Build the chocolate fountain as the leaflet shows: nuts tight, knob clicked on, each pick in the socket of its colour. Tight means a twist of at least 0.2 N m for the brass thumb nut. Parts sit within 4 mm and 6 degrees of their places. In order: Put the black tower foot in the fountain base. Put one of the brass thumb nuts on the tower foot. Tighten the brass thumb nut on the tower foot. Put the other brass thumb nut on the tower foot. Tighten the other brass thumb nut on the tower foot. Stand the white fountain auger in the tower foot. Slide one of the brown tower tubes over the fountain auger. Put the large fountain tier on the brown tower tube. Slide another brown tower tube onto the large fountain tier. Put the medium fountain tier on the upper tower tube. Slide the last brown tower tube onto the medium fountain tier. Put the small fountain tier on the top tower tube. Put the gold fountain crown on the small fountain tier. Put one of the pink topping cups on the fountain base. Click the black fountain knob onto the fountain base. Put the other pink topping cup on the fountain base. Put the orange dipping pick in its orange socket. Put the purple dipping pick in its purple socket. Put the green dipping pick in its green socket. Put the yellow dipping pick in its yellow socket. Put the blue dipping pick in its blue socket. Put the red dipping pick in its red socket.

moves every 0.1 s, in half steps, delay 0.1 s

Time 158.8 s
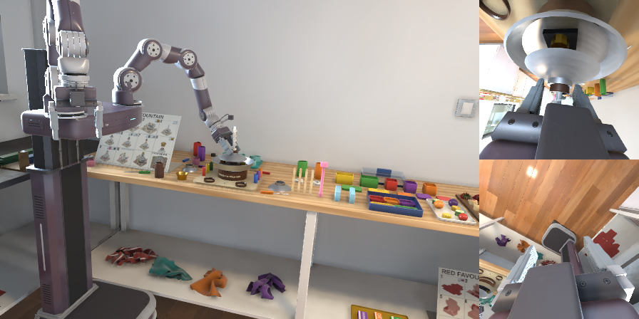C515 R396553485500600500412500452094e370452531 L501602667562571465550499586058e439499674

hold
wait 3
Re500500498 Le492504494
hold
Re500498500 L494492502e484502493
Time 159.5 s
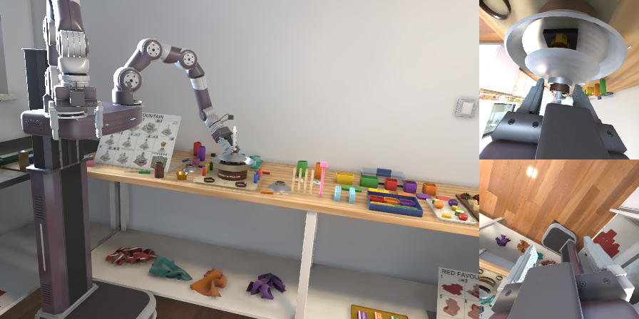C515 R396553485500600500412500452094e370452531 L501602667562571465550499586058e439499674

L486484507e480492497
L475470513e472478503
Re500500498 L459454522e468458510
L455452524498494504500
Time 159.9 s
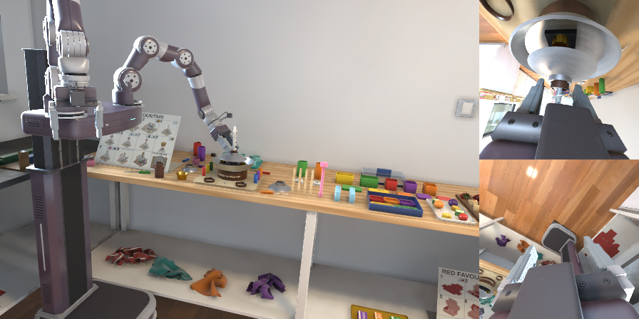C515 R396553484500600500412500452094e370452531 L499599668562571465550499587058e434497673

L463464520494480508500
L469478516491470512500
L473484513489464513500
L473484511489464513500
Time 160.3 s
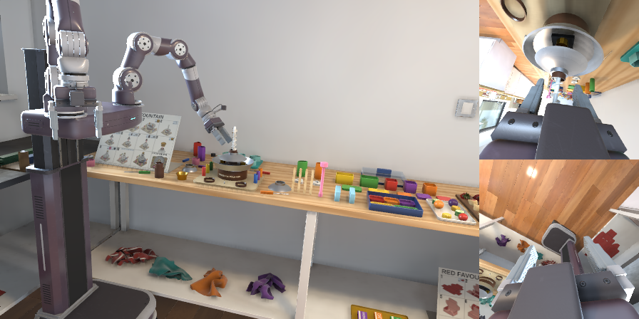C515 R395553485500600500412500452094e370452531 L491591672562572470539504592058e428488673

L473486511489464513500
L473486511489464513500
L472484509488464511500
L472484507488464509500
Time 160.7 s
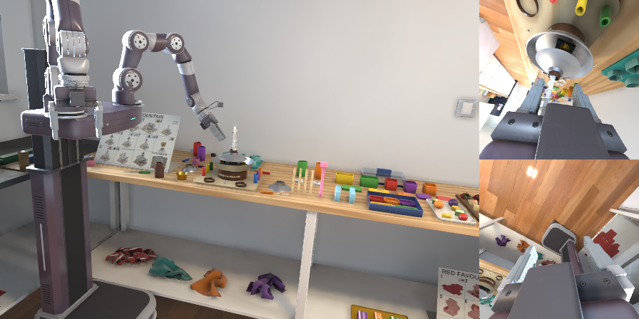C515 R395553485500600500412500452094e370452531 L485588675562576481512515598058e424482671

L472484507488464509500
L472484507488464509500
L472482505486464509500
L472482503486462509500
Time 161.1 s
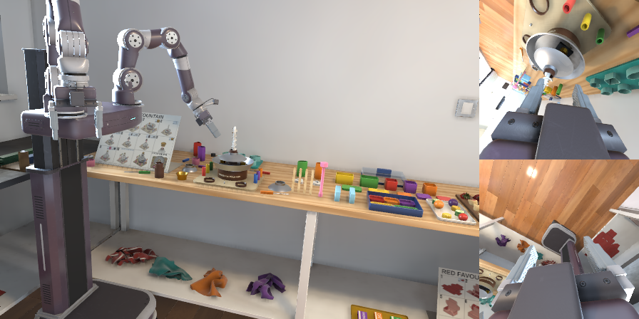C515 R395553484500600500412500452094e370452531 L480585677561579490485523596058e420477668

L474482503486462507500
L474482503486464507500
L476482501486464507500
L476482499486464507500
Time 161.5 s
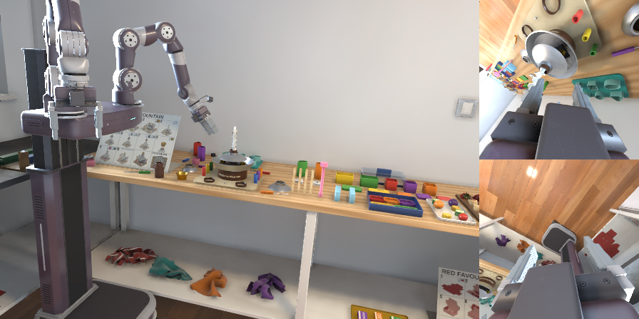C515 R395553484500600500412500452094e370452531 L474581677559581499459531585058e416472664

L476480497486464507500
L476478497486464505500
Re500502500 L478480495486464505500e487474483
Re500504500 L480480491486464505500e493472484
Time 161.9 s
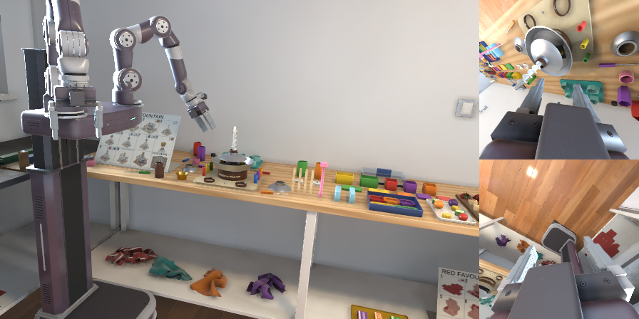C515 R395553484500600500412500452094e370452531 L469577677555584505436537568058e411467660

L481478489486464505500
L481478489486464505500
L483478489486464505500
L485480485486462503500
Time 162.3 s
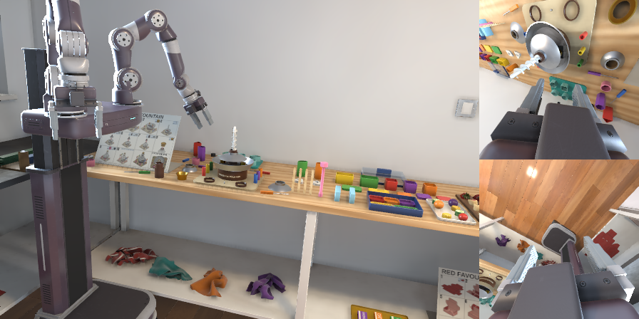C515 R395553484500600500412500452094e370452531 L465573675550586511420541544058e408462656

L487480483486462503500
L489480483486466503500
L491482484486472503500
L493488486490476504500
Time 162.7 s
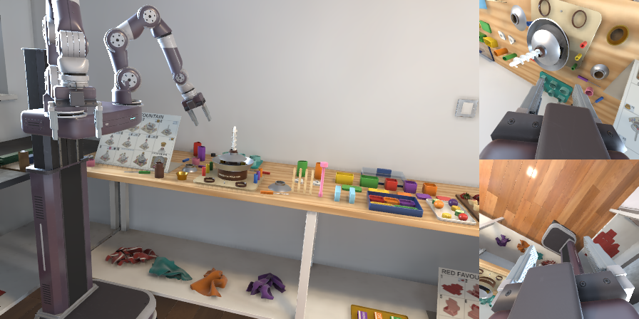C515 R395553484500600500412500452094e370452531 L462569672545588515411542517058e403459651

L495490488492478504500
L497488486492476502500
Re500502500 L497486482490470502500e504482494
L497484478488466503500
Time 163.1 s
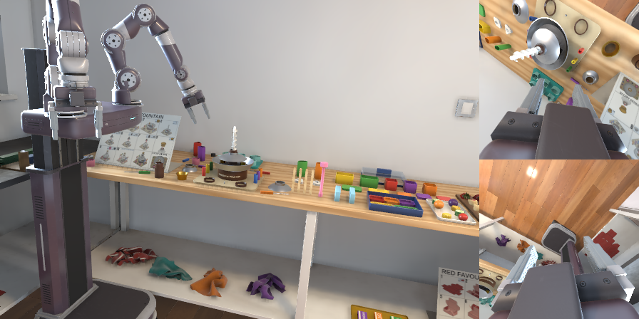C515 R395553484500600500412500452094e370452531 L461566669540590515409541498058e399458649

L497484478486464503500
L497484476486462503500
L499486474486462505500
L499486474486464505500
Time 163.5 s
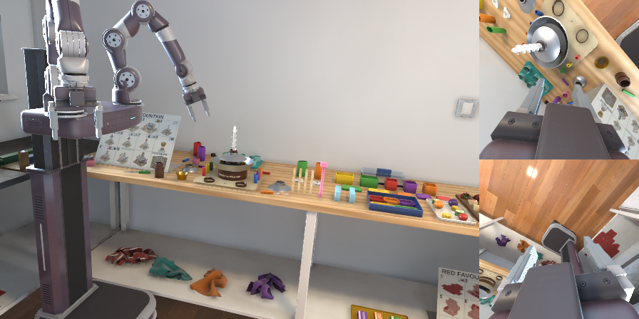C515 R395553484500600500412500452094e370452531 L461563665535592516411538475058e399455647

L501486474486464505500
L501486474486462505500
L501486474486462505500
L503486474486464505500
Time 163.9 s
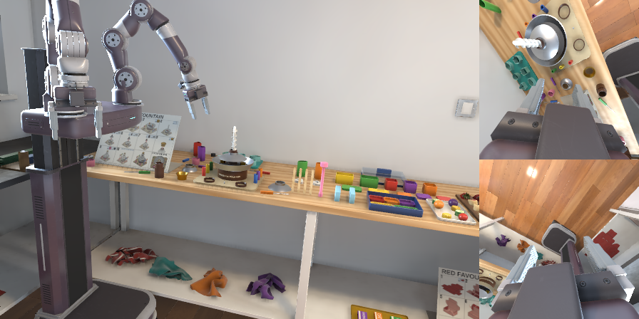C515 R395553484500600500412500452094e370452531 L461560658526595516423530445058e399454645

L503488472486464505500
L503488472488464505500
L503488472488464507500
L503490472486464507500
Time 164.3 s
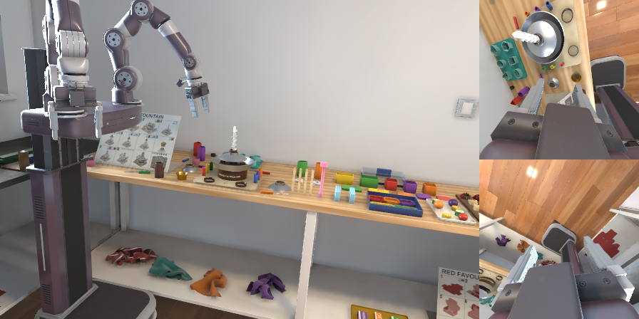C515 R395553484500600500412500452094e370452531 L461557652519597513440522423058e400454644

L503490470486462507500
L501490470488462509500
L501490470488464509500
L499492470488464509500
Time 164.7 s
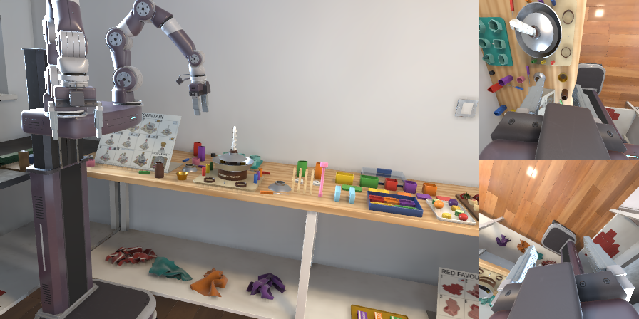C515 R395553484500600500412500452094e370452531 L462555646511599508462512408058e403454643

L496492468488464511500
L493494472490468510500
L491496480492476506500
L491498488494486504500
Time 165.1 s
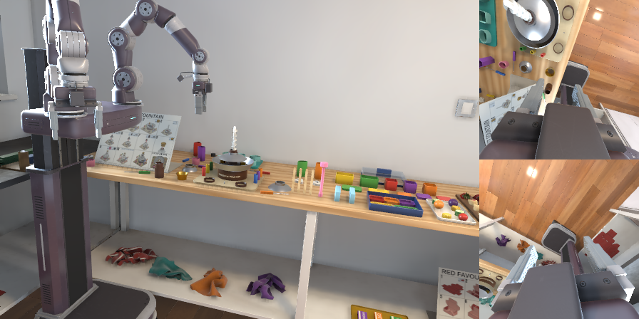C515 R395553484500600500412500452094e370452531 L461554639502600503486503401058e406454642

hold
hold
L500498502500500500500
hold
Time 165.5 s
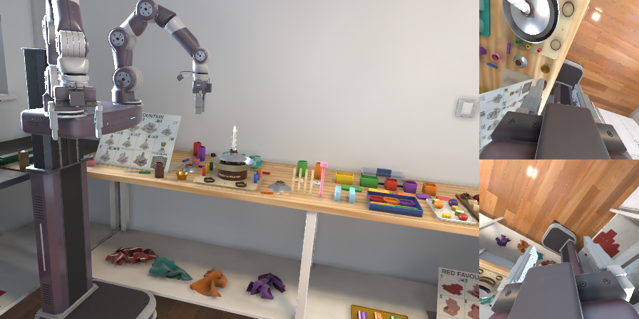C515 R395553484500600500412500452094e370452531 L460553638500600500493500400058e406454642

hold
hold
L498500502
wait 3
B501499503
B506494511
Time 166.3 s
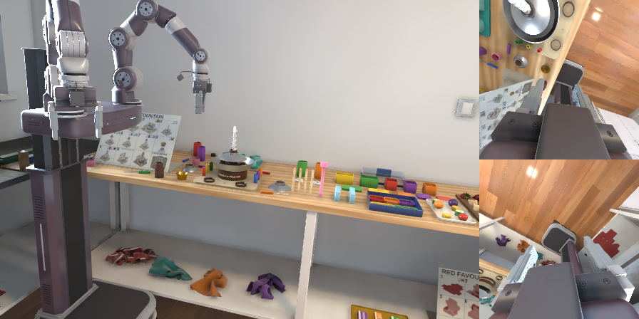C515 R395553484500600500412500452094e370452531 L461554638500600500493500400058e406454642

B513488523
B520481536
B526476548
B531471558
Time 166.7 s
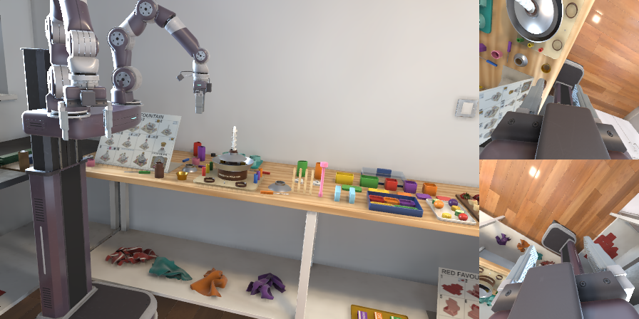C515 R402553483501600499415500448094e378452527 L460553639500600500497500400058e407454640

B536468566
B540465573
B543463578
B544462580
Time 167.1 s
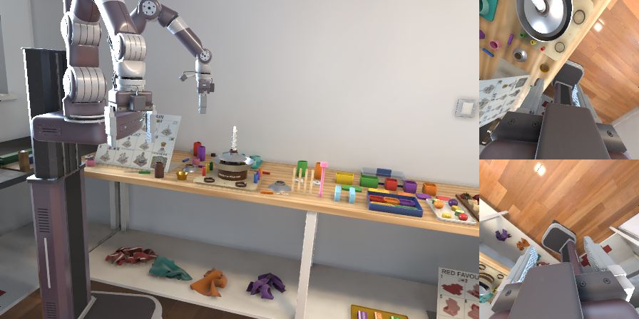C515 R433553477501600500425500434094e403452516 L463553641500600500515500401058e411454632

B544462579
B542463577
L499500504 B540465572
B536468566
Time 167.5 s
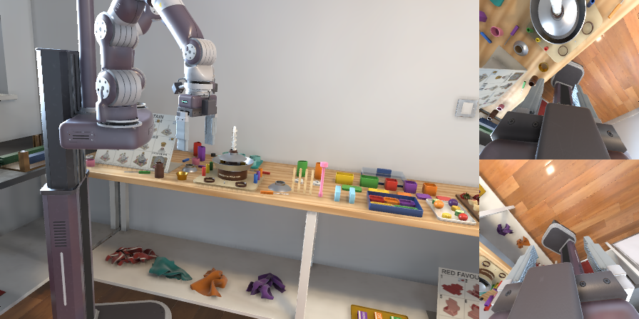C515 R480554479500600500445500417094e435452509 L467553645500600500540500408058e416454624

B532471558
B526476548
B519482537
B512488525
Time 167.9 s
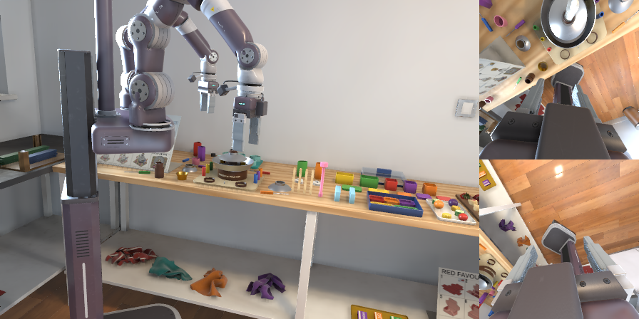C515 R510554487500600500460500408094e461452509 L468554649500600500555500417058e422454619

B506494512
hold
hold
hold
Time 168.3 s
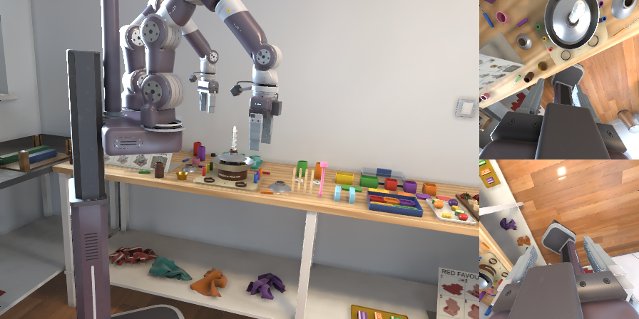C515 R517554490500600500464500407094e467452510 L468554650500600500559500419058e423454618

hold
hold
hold
hold
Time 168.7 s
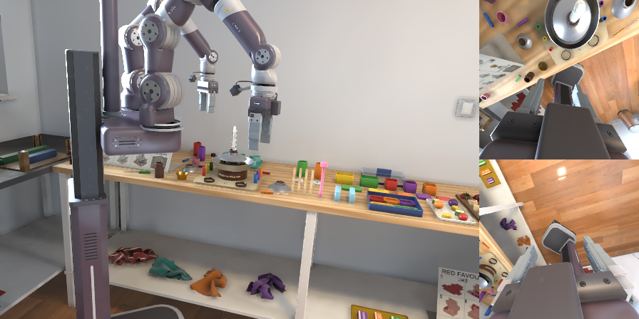C515 R517553490500600500464500407094e467452510 L468554650500600500559500419058e424454618

hold
E505501
E524503
E555506
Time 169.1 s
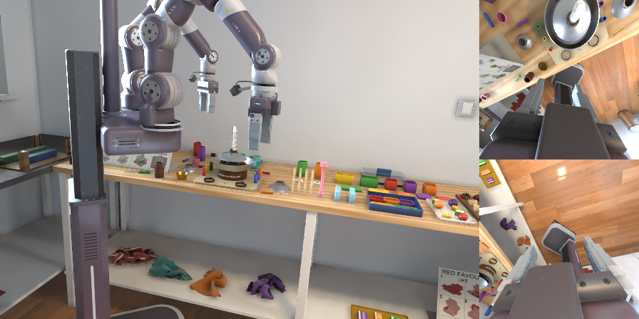C515 R517553490500600500464500407094e467452510 L468554650500600500559500419058e424454618

E590509
E618512
E634514
E636514
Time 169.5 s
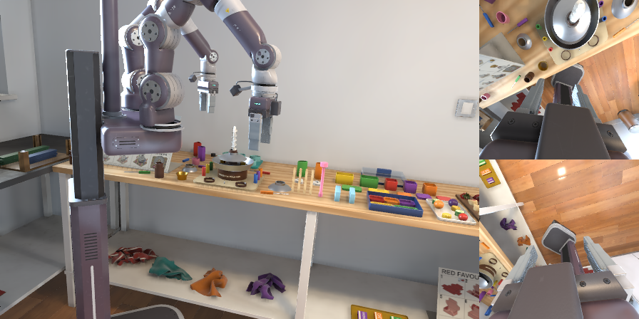C515 R517553490500600500464500407094e467452510 L468554650500600500559500419058e424454618

E622513
E595510
E559506
hold
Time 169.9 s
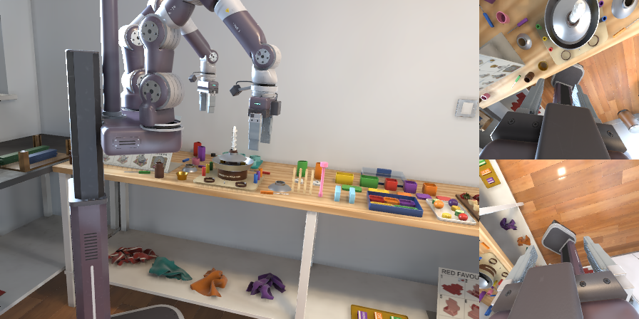C515 R517553490500600500464500407094e467452510 L468554650500600500559500419058e424454618

hold
hold
hold
hold
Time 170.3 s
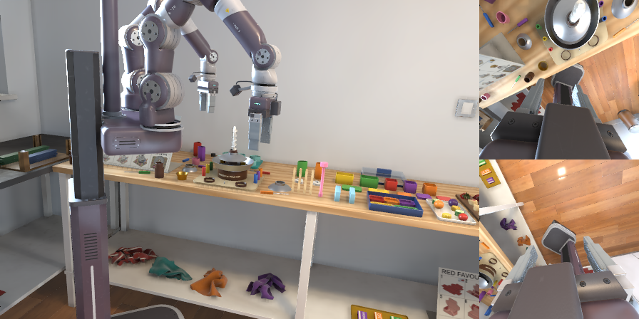C515 R517553490500600500464500407094e467452510 L468554650500600500559500419058e424454618

hold
L474508507502492500496
Re500502500 L446516515502484500500e484486504
L417524522504478500500
L401528526504474500500
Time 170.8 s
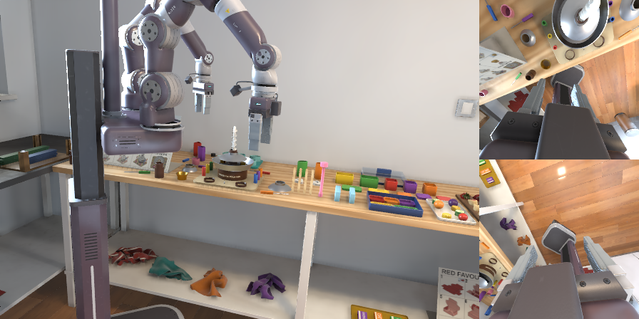C515 R517554490500600500464500407094e467452510 L463555651500600501563501423054e422453618

L393532528506470500500
L391532528506470500500
L393530530506470500500
L393530530506470500500
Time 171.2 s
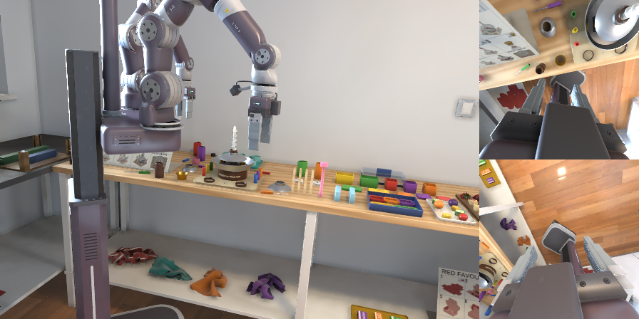C515 R517553490500600500464500407094e467452510 L442562657500600504578502437054e415452619

L393530530506470502500
L393530530506470502500
L391532528506470502500
L391532528506470502500
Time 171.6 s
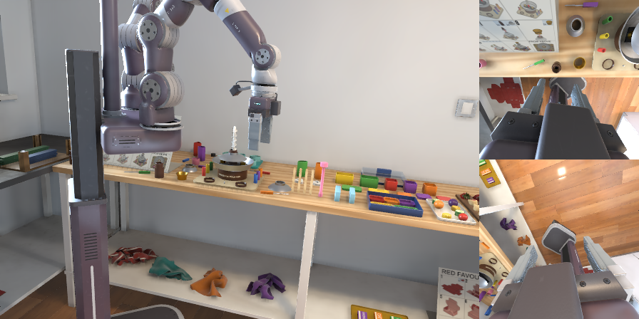C515 R517553490500600500464500407094e467452510 L420568664500600507589503455054e410454622

L391530528506470502500
L391530530506470502500
L391530530506470502500
L391530530506470504500
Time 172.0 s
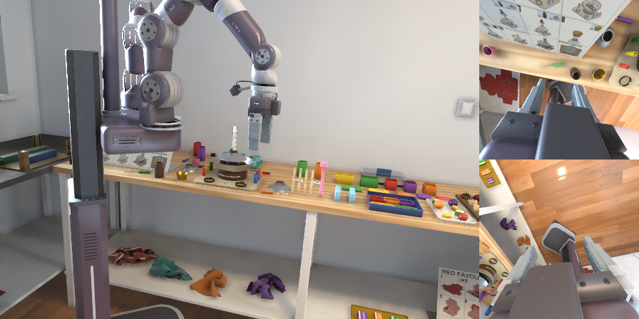C515 R517553490500600500464500407094e467452510 L395576670498599511597504478054e402457630

L391530530506468504500
L391530528506468502500
L391530528506470502500
L391530528506470502500
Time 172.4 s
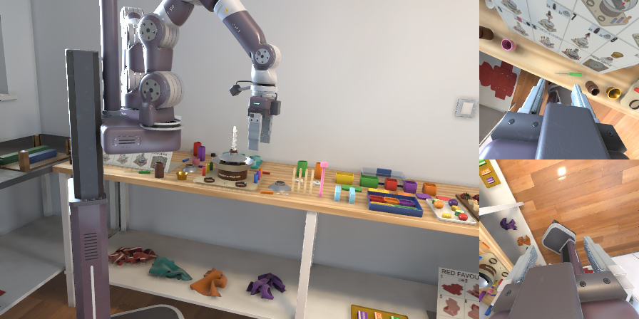C515 R517553491500600500464500407094e467452510 L373582677495599514600505500054e391464638

L391532528506470502500
L391532528506470502500
L391530528506470502500
L393530528506470502500
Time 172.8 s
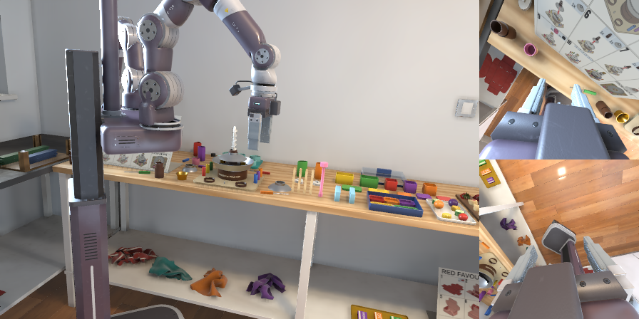C515 R516553491500600500464500407094e467452510 L354588682493598516598504519054e377472644

L393532526506468502500
L393532528506468502500
L393532528506470502500
L395534528506470502500
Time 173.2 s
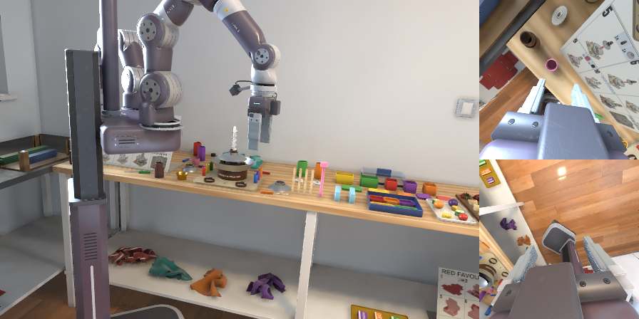C515 R516553491500600500464500407094e467452510 L329596689489598517590503543054e365483648

L395534526506470502500
L397534526506470502500
L407532524506472502500
L424532520506476502500
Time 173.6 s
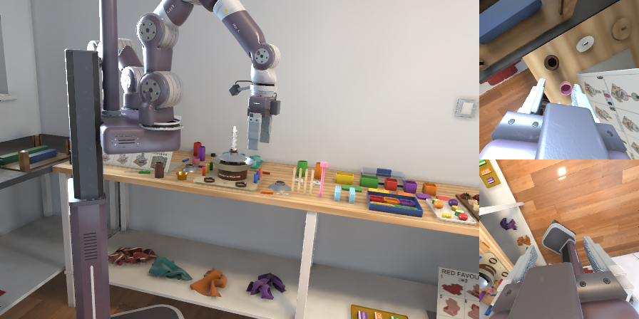C515 R516553491500600500464500407094e467452510 L307603694485597518579501561054e353497651

L446528515504482502500
L464526509504488502500
L484520506
L496512502
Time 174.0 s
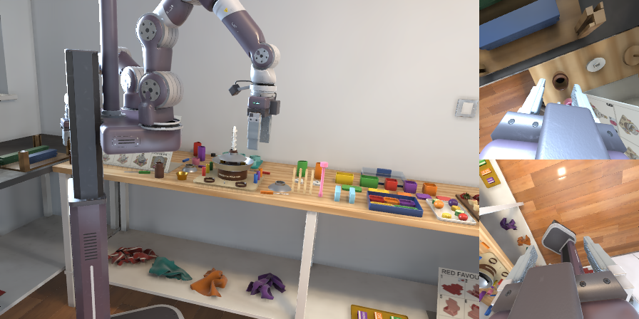C515 R516553491501600500464500407094e467452510 L296610697483597518572500570054e347509652

L502504500
hold
hold
hold
hold
